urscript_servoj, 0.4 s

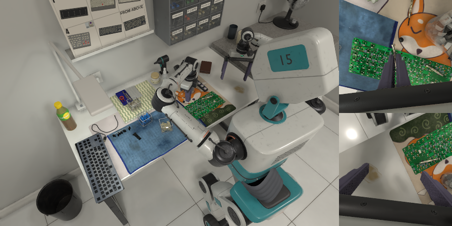R joints 99 40 -82 85 -71 102 -103, 476 -181 137, -13 17 -98, 46 88 9, 128. L joints 110 24 -109 84 110 -82 91, 505 109 70, 0 -1 -100, 58 -82 0, 5. Torso joints 195. Base. Camera -220 591 1021, 56 -28 -78, -46 -89 -1
servoj([1.7342, 0.6933, -1.4248, 1.4902, -1.2433, 1.7863, -1.8020]) # right
rq_move(0) # right
servoj([1.9276, 0.4132, -1.8981, 1.4737, 1.9225, -1.4318, 1.5964]) # left
rq_move(245) # left
set_torso([0.195])
set_base([0.000, 0.000, 0.0000])

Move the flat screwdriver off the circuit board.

servoj([1.6873, 0.8030, -1.4068, 1.4420, -1.1565, 1.7335, -1.5462]) # right
servoj([1.9211, 0.5311, -1.9518, 1.3891, 1.9127, -1.4431, 1.5900]) # left
rq_move(255) # left
set_base([0.000, 0.000, -0.0001])
